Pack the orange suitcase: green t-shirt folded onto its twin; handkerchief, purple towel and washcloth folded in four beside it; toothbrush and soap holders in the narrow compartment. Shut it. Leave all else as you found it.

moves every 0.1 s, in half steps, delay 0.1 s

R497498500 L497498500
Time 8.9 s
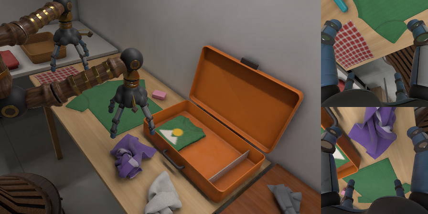C537 R482672450500600500416500554195t500390679i609500679m500609679r391500679e389627412 L396658544500600500584500446195t500610679i610500679m500390679r390500679e352595450

B502498495
B505494482
B510488465
B514483451
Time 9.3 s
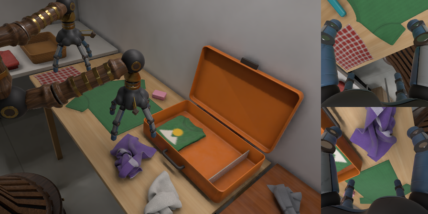C537 R485671445500600500418500557195t500390679i609500679m500609679r391500679e390627410 L402658542500600500582500443195t500610679i610500679m500390679r390500679e354595449

B517479442
B518477437
L497498497 B517477438
B515480444
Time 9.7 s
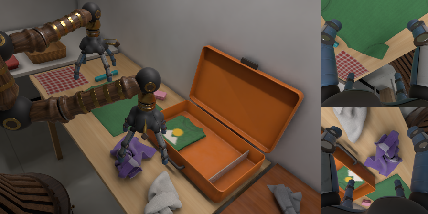C537 R500672414499600500430500571195t500390679i609500679m500609679r391500679e399627398 L436659524500600500570500429195t500610679i610500679m500390679r390500679e370595443

B512485456
B507491471
B503496488
hold
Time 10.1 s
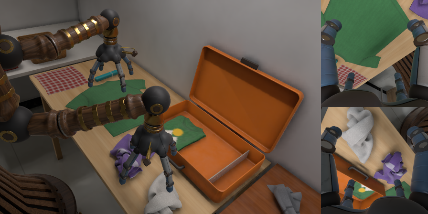C537 R505672392500600500439499579195t500390679i609500679m500609679r391500679e403627387 L454658510499600500561501421195t500610679i610500679m500390679r390500679e381595436

hold
hold
hold
hold
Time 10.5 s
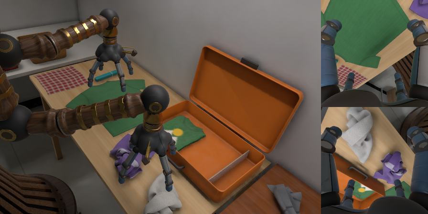C537 R504672393500600500439500579195t500390679i609500679m500609679r391500679e403627387 L453658511500600500561500421195t500610679i610500679m500390679r390500679e381595436

hold
hold
hold
hold
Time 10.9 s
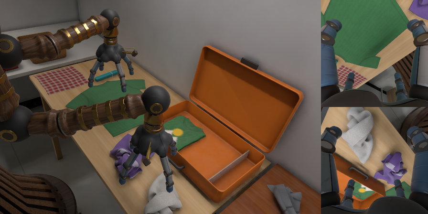C537 R504672393500600500439500579195t500390679i609500679m500609679r391500679e403627387 L454658510500600500561500421195t500610679i610500679m500390679r390500679e381595436

L497498500
R497496500e506506503 Le504502501
Re508514503 Le508510500
Re511524506 L497496500e510516499
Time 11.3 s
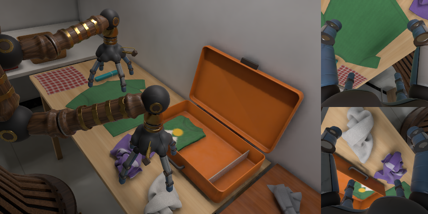C537 R504672393500600500439500579195t500390679i609500679m500609679r391500679e403627387 L454658510500600500561500421195t500610679i610500679m500390679r390500679e381595436

R497498500e514526506 Le510518499
R499498501e514526506 L497500500e511518500
Re513520504 Le508514500
hold
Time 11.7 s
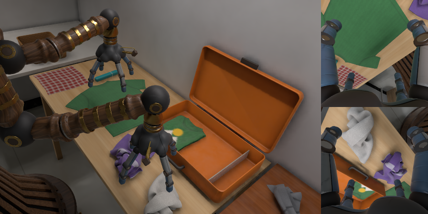C537 R504672393500600500439500579195t500390679i609500679m500609679r391500679e405633388 L454658510500600500561500421195t500610679i610500679m500390679r390500679e383600435

hold
hold
hold
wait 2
L497498503
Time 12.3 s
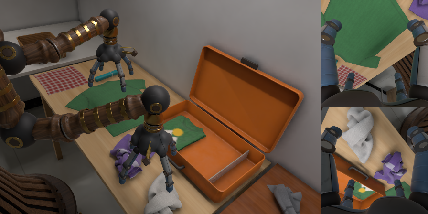C537 R504672393500600500439500579195t500390679i609500679m500609679r391500679e405634388 L454658510500600500561500421195t500610679i610500679m500390679r390500679e383600435

L497496506500502500500
L497496508503502500500
L497494511503504500500
L497492511503504500500e501510513
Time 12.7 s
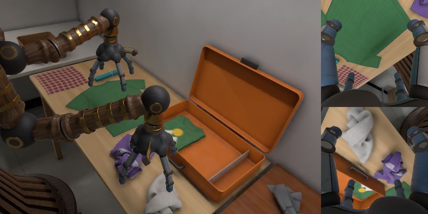C537 R504672393500600500439500579195t500390679i609500679m500609679r391500679e405634388 L454658512500600501560501420195t500610679i610500679m500390679r390500679e383601435

L496492516504504501500e500512517
L496490518506506503500e500510517
L497488520506508503500e501508518
L497488523507510501500e501510521
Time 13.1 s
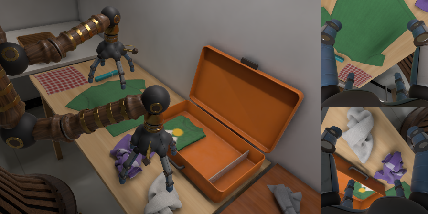C537 R504672393500600500439500579195t500390679i609500679m500609679r391500679e406634388 L454656515498600505557505418195t500610679i610500679m500390679r390500679e383603438

L496488527507510501500e500510523
L496486527507510501500e499512524
L493486527508510503500e499514527
L492486528508512506500e497514528
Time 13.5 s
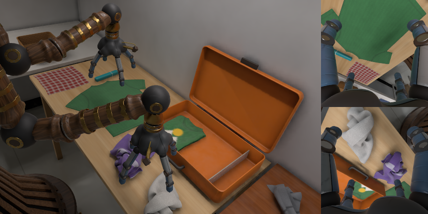C537 R504672393500600500439500579195t500390679i609500679m500609679r391500679e406634388 L453653521497599511550511414195t500610679i610500679m500390679r390500679e382606443

L492486528508514506500e499514530
L489486531510514507500e494516531
L487486530510514507500e493518533
L487488530510516507500e490518533
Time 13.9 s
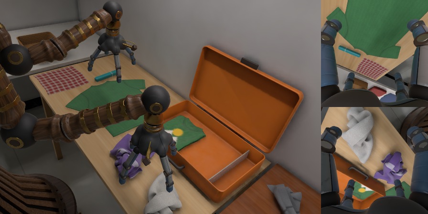C537 R504672393500600500439500579195t500390679i609500679m500609679r391500679e406634388 L452650528493598518539520410195t500610679i610500679m500390679r390500679e381609449

L486488528510518510500e489518534
L483490525511518511500e487518535
L480492525510518513500e484520535
L479494524510518513500e484520535
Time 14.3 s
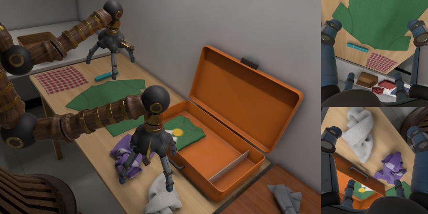C537 R504672393500600500439500579195t500390679i609500679m500609679r391500679e406634388 L449648534488595527525530408195t500610679i610500679m500390679r390500679e378614456

L477496523510518516500e482520535
L475500520509520517500e477520537
L470508518507524518500e472522537
L465522516501526518500e465524538
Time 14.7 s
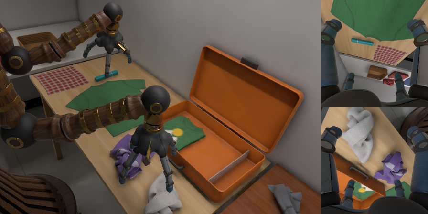C537 R505672393500600500439500579195t500390679i609500679m500609679r391500679e406634388 L444647540482591537506538408195t500610679i610500679m500390679r390500679e373619464

L463540514492530514500e460526540
L465554513482532510500e456526538
L467556513476534504500e456522538
L473542516479534501500e462518535
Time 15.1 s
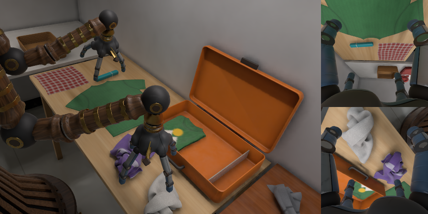C537 R504672393500600500439500579195t500390679i609500679m500609679r391500679e406634388 L437657543481592534479530407195t500610679i610500679m500390679r390500679e363625473

L482522518487530501500e470514533
L489506517496526501500e479508527
L492496517499524501500e483506523
L493494516501524504500e484506524
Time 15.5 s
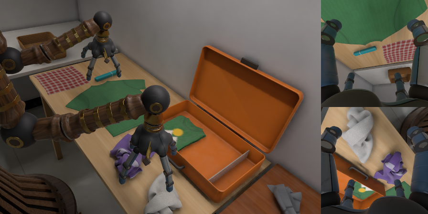C537 R504672393500600500439500579195t500390679i609500679m500609679r391500679e406634388 L434662546486594530457522412195t500610679i610500679m500390679r390500679e355628480

L493496513501524504500e484506521
L490498510501524504500e482506518
L489500508501526507500e482506518
L486502509501526507500e480504517
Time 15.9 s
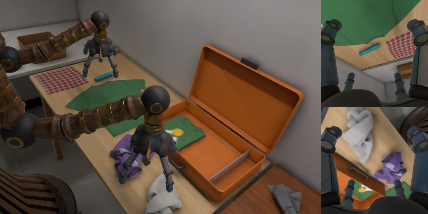C537 R504672393500600500439500579195t500390679i609500679m500609679r391500679e406634388 L432661549488593534440521422195t500610679i610500679m500390679r390500679e351630485

L482506507500522506500e477504514
L476508507499518507500e477506514
L469510511500516508500e477506514
L463510514500514508500e476506510
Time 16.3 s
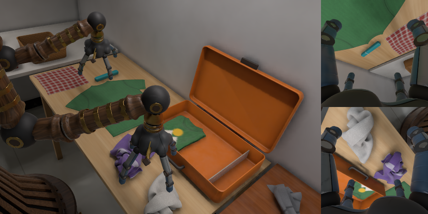C537 R504672393500600500439500579195t500390679i609500679m500609679r391500679e406634388 L428663551489593536427517434195t500610679i610500679m500390679r390500679e346631488

L460510514497512508500e476504507
L458514511497512508500e475504506
L459514510497512508500e475506506
L459514507497510508500e476506504
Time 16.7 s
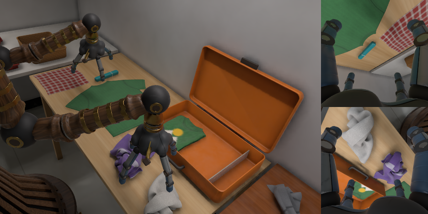C537 R504672393500600500439500579195t500390679i609500679m500609679r391500679e406634388 L420666554486592536420511442195t500610679i610500679m500390679r390500679e339633490

L459514504496510507500e477504500
L460514500494512508500e477504497
L460514497494512508500e479504496
L463514494494510508500e479502493
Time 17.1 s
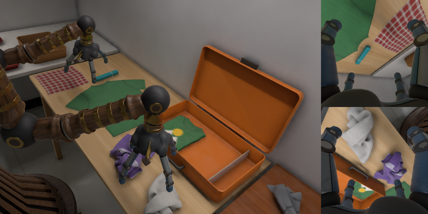C537 R504672393500600500439500579195t500390679i609500679m500609679r391500679e406634388 L411669554483593534414503449195t500610679i610500679m500390679r390500679e333634489

L463514492493510507500e480502492
L467514490493510507500
L467514487492510506500
L470512484493512504500
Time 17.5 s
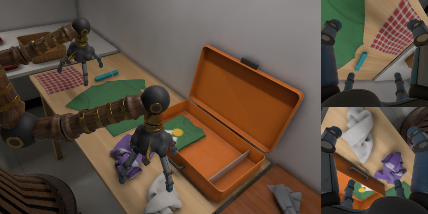C537 R504672393500600500439500579195t500390679i609500679m500609679r391500679e406634388 L404672552481593531410496456195t500610679i610500679m500390679r390500679e328635487

L473512482493512504500
L475512480492510506500
L477510480492510503500e491500483
L480508477492510503500e493500479
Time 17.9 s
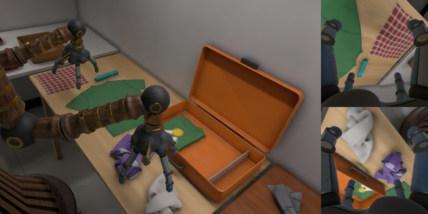C537 R504672393500600500439500579195t500390679i609500679m500609679r391500679e406634388 L398675548480594527407490465195t500610679i610500679m500390679r390500679e323635483

L479510473489512503500e493500473
L482510470487514501500e494500472
L486508469489512500500e496500473
L490504473492510500500e497500480
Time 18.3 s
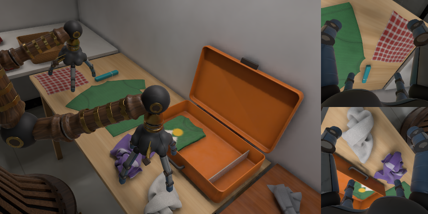C537 R504672393500600500439500579195t500390679i609500679m500609679r391500679e406634388 L395677543481596521404487474195t500610679i610500679m500390679r390500679e321635478

L491502475492510500500e500500483
L494502475492510500500e501498482
L497500477492510500500e504498482
L499498476492508497500e504498482
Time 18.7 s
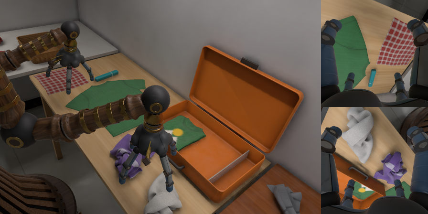C537 R504672393500600500439500579195t500390679i609500679m500609679r391500679e406634388 L394678537482597517403485482195t500610679i610500679m500390679r390500679e320635473

L500498477492508497500e506498483
R497498500 L503498477493510499500e507498484
L504496479494508497500e507498484
L506494480493508496500e507498484
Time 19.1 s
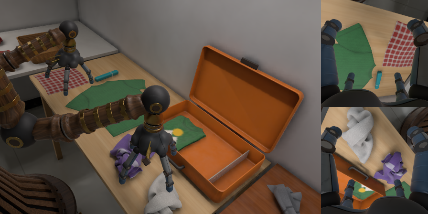C537 R504672393500600500439500579195t500390679i609500679m500609679r391500679e406634388 L395678531485598512401486490195t500610679i610500679m500390679r390500679e321635468

L507494482493508496500e508498486
L506492483493508496500e511498486
L507492484494506494500e511498486
L508492486496506496500e510498487
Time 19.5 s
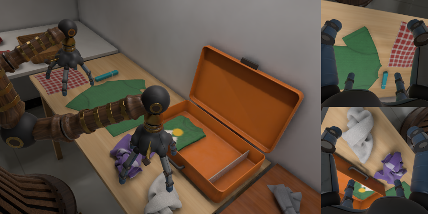C537 R504672393500600500439500579195t500390679i609500679m500609679r391500679e406634388 L397676527489599507401489497195t500610679i610500679m500390679r390500679e323634464

L508492486496506496500e511496489
L510490487496506496500e510496490
L508490489496506496500e511498492
L510490490496506496500e511498492
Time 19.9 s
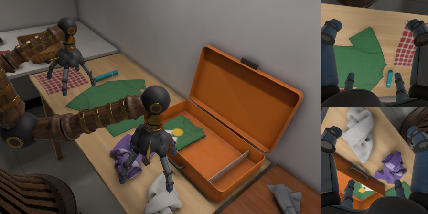C537 R504672393500600500439500579195t500390679i609500679m500609679r391500679e406634388 L400674524492600505400492502195t500610679i610500679m500390679r390500679e326633460

L510490490497506494500e511498492
L508490492497504494500e510498493
L507492493497504494500e510498493
L506492494499504496500e510498496
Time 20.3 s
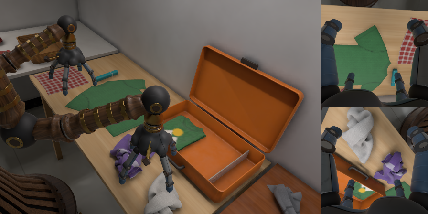C537 R504672393500600500439500579195t500390679i609500679m500609679r391500679e406634388 L403672522496600502400495506195t500610679i610500679m500390679r390500679e328633458

L507492496497504497500e508498497
L507492496497504497500e510498499
L504492496e508498497
L503494497500502497500e506498497
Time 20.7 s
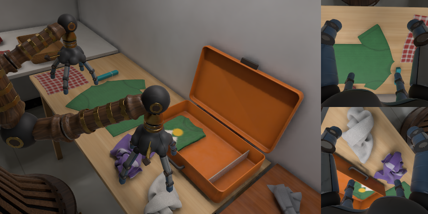C537 R504672393500600500439500579195t500390679i609500679m500609679r391500679e406634388 L405671521498600501400498509195t500610679i610500679m500390679r390500679e330632457

L503494497e504498499
L503494497500502497500e504500499
L501496499e506500500
L500498500499502499500
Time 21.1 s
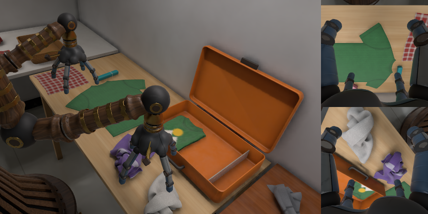C537 R504672393500600500439500579195t500390679i609500679m500609679r391500679e406634388 L406669520499600501401499510195t500610679i610500679m500390679r390500679e331632456

L499498499
L497498500
hold
hold
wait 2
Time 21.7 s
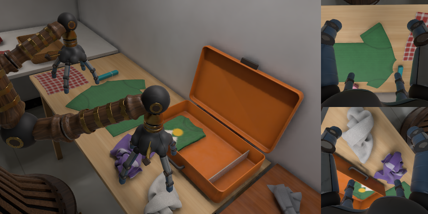C537 R504672393500600500439500579195t500390679i609500679m500609679r391500679e406634388 L407669520500600500401500511195t500610679i610500679m500390679r390500679e331632456

hold
L494498500
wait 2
L497500500
hold
Rt500503500i498500500m500498500r502500500 Lt500497500i497500500m500503500r503500500
R494498506500502500500t500508500i492500500m500492500r508500500 L497500500t500492500i491500500m500509500r509500500
R492498511t500512500i488500500m500488500r512500500 L497502500t500488500i488500500m500512500r512500500
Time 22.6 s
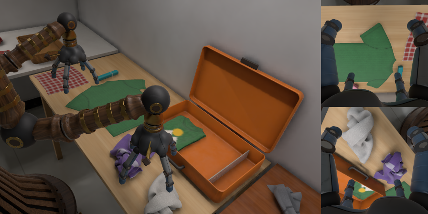C537 R504672393500600500439500579195t500391679i609500679m500609679r391500679e406634388 L406669520500600500401500511195t500609679i609500679m500391679r391500679e331632455

R487498516500504500500t500510500i489500500m500489500r511500500 L496504499t500490500i489500500m500511500r511500500
R486498520500506500500t500508500i489500500m500489500r511500500 L494504500t500492500i489500500m500511500r511500500
R484498524500506500500t500505500i489500500m500489500r511500500 L494506500t500495500i489500500m500511500r511500500
R482498527500506500500t500505500i489500500m500489500r511500500 L497508500t500495500i489500500m500511500r511500500
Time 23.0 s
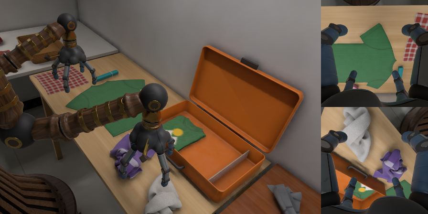C537 R503672396500600500441500581171t500405679i595500679m500595679r405500679e404635388 L406670520500600500401500511171t500596679i594500679m500406679r406500679e331631455

R480500528500508500500t500506500i489500500m500489500r511500500 L497508500t500494500i489500500m500511500r511500500
R479500533500508500500t500507500i489500500m500489500r511500500 L496508499t500492500i489500500m500511500r511500500
R479498533501508499500t500508500i489500500m500489500r511500500 L494508497t500492500i489500500m500511500r511500500
R479498533501510499500t500509500i489500500m500489500r511500500 L496508499t500491500i488500500m500512500r512500500
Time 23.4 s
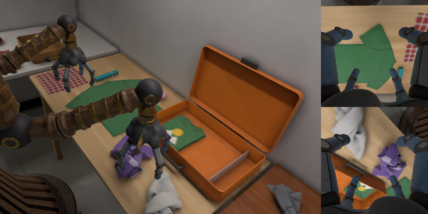C537 R499672403500600500446500584149t500412679i581500679m500581679r419500679e401635388 L406672520500600500401500511149t500588679i581500679m500419679r419500679e331631454

R479500533500510500500t500509500i489500500m500489500r511500500 L496508499t500491500i488500500m500512500r512500500
R479502533500508500500t500509500i488500500m500488500r512500500 L496508499t500491500i488500500m500512500r512500500
R480500531501508501500t500509500i488500500m500488500r512500500 L496510499t500491500i488500500m500512500r512500500
R482500533501508501500t500509500i488500500m500488500r512500500 L496510499t500491500i488500500m500512500r512500500
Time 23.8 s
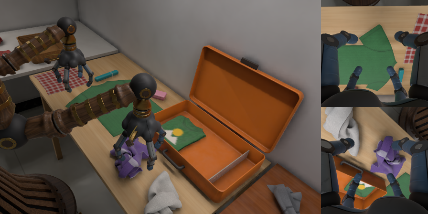C537 R495673410500600500452501588124t500423679i568500679m500568679r432500679e398635387 L405674519500600500401500511123t500576679i566500679m500433679r433500679e330631452

R480500534500508500500t500511500i487500500m500487500r513500500 L496508499t500489500i488500500m500512500r512500500
R479500533500508500500t500512500i487500500m500487500r513500500 L494508500t500488500i487500500m500513500r513500500
R479502530500508500500t500512500i487500500m500487500r513500500 L494508500t500488500i487500500m500513500r513500500
R480502531500508500500t500513500i487500500m500487500r513500500 L496508499t500487500i487500500m500513500r513500500
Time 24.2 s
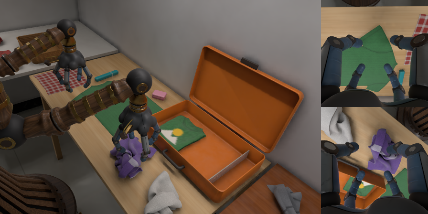C537 R491673417500600500458500591096t500437679i552500679m500552679r448500679e397635387 L405676519500600500401500511095t500563679i552500679m500448679r448500679e330631451

R480502531500510500500t500513500i487500500m500487500r513500500 L496508499t500487500i487500500m500513500r513500500
R480502531501510501500t500513499i494500499m500494499r506500499 L496508499t500487500i494500500m500506500r506500500
R480502531503508500500t500513499i494500499m500494499r506500499 L496508499t500487500i494500500m500506500r506500500e504496490
R480502531501508499500t500509500i498500500m500498500r502500500 L496508499t500494499i498500499m500502499r502500499
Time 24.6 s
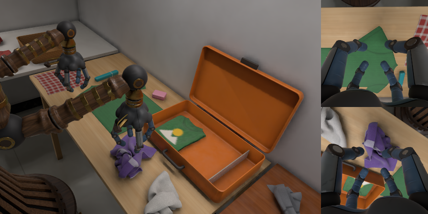C537 R487674424500600500465500594065t500453679i538500679m500538679r462500679e396635387 L404678519500600500401500511065t500547679i538500679m500462679r462500679e330630450

R482502530500508500500t500504498i490500497m500490497r510500497 L496508499t500495497i488500496m500512496r512500496
R482502530500508500500t500501500i498500500m500498500r502500500 L496508499t500497500i499500500m500501500r501500500
R483502531500508500500t500501500i499500500m500499500r501500500 L496508501t500497500i497500499m500503499r503500499
R482502530500508500500t500509498i490500496m500490496r510500496 L496508501t500491497i490500495m500510495r510500495
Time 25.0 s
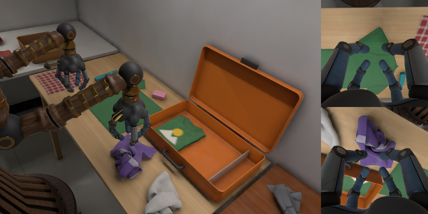C537 R483675431500600500471500596051t500462678i532500677m500532677r468500677e394635387 L404680518500600500401500511049t500538678i530500677m500470677r470500677e330630448

R480502531500510500500t500500501i502500501m500502501r498500501 L496508499t500499501i503500501m500497501r497500501
R482502530500510500500t500500501i501500500m500501500r499500500 L496508499t500499500i500500501m500500501r500500501
R482502530501508499500t500499502i507500503m500507503r493500503 L496508499t500496499i496500499m500504499r504500499
R482504530503508500500 L496510499t500500501i505500502m500496502r496500502
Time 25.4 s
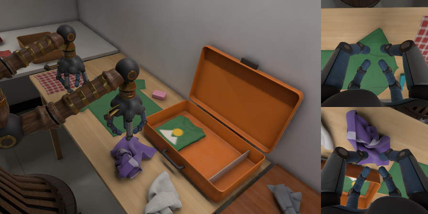C537 R480676438500600499479501598048t500464678i531500678m500531678r469500678e394635387 L404682518500600500401500511045t500534678i530500677m500470677r470500677e330630447

R482504530501508501500t500501500 L496510499i506500502m500494502r494500502
R482504530500508500500i501500500m500501500r499500500 L496508499
R482504530500508500500 L497508497
R483506528500508500500 L497508497t500501500
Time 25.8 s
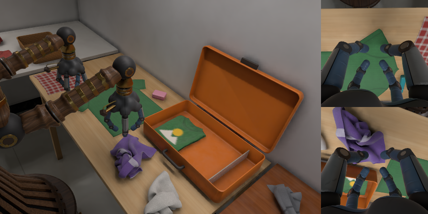C537 R476677445500600500485500599050t500465679i534500679m500535679r465500679e394635388 L403685518500600500401500511048t500534679i534500679m500467679r467500679e329629446

R483508528500506500500 L496508499
R483510528501506499500 L496508499
R483510528501508499500 L496508499
R483512528500508500500 L496508499
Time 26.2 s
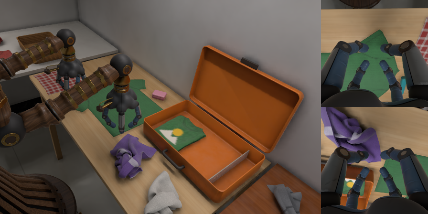C537 R473679452500600500490500600050t500465679i535500679m500535679r465500679e394635389 L403687518500600500401500511050t500535679i534500679m500466679r466500679e329629446

R483514528500506500500 L496508499
R483516528501506501500 L496508499
R484516527501508501500 L496508499
R483516525501508499500 L496508499
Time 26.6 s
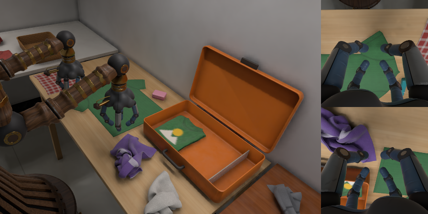C537 R469682458500600500496500600050t500465679i535500679m500535679r465500679e395635390 L402689518500600500401500511050t500535679i534500679m500466679r466500679e329629445

R482518527501508499500 L496510499
R483520528500506500500 L496510499500498497500
R484520527500506500500 L496508499
R486518525501508499500 L496506499500500500500
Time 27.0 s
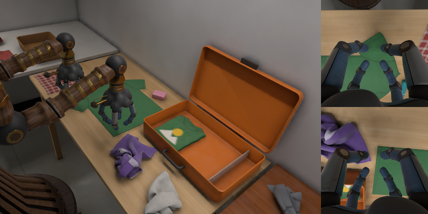C537 R466687464500600499502501600050t500465679i535500679m500535679r465500679e395635391 L402691517500600500401500510050t500535679i534500679m500466679r466500679e328629444

R486518525501508499500 L499508499
R487518524500506500500 L499508499
R489516520501504501500 L496506499
R490512516503504500500 L496504499
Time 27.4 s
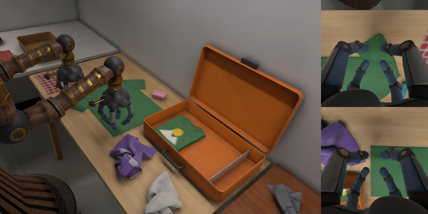C537 R463692470500600499508501600050t500465679i535500679m500535679r465500679e396635392 L402693517500600500401500510050t500535679i534500679m500466679r466500679e328629444

R492510511501504499500 L497502497e506498497
R492506508 L497502497
hold
hold
